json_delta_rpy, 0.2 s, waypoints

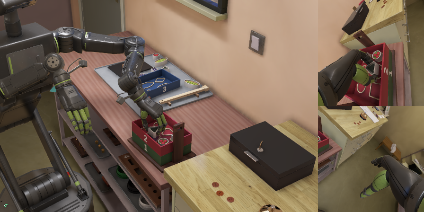R 560 -29 274, 0 0 -100, 100 0 0, 96, tips 15 -12 123, 21 106 124, 4 106 125, -13 107 122, -28 104 102. L 593 282 116, 7 3 -100, -91 -41 -7, 37, tips 15 -20 124, 24 -72 125, 6 -72 125, -10 -42 56, -22 -42 51. Base. Camera 1657 -608 1108, -64 55 -54, 65 76 0

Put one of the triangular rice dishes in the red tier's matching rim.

{"right": {"position": {"x": -0.1, "y": 0.0, "z": -0.4}, "rotation": {"roll": 0.0, "pitch": 0.1, "yaw": 0.0}}, "left": {"position": {"x": -0.1, "y": -0.9, "z": -1.5}, "rotation": {"roll": -0.1, "pitch": -0.1, "yaw": 0.0}, "grip": 0.23, "thumb": {"thumb_x": 0.8, "thumb_y": -13.7, "thumb_z": -2.7}, "index": {"index_x": -0.9, "index_y": 6.6, "index_z": -1.1}, "middle": {"middle_x": -0.3, "middle_y": 6.4, "middle_z": -1.6}, "ring": {"ring_x": -0.1, "ring_y": -0.2, "ring_z": -0.2}, "little": {"little_x": 0.4, "little_y": 0.0, "little_z": -0.1}}, "base": {"forward": 0.1, "left": 0.0, "turn_left": 0.0}}
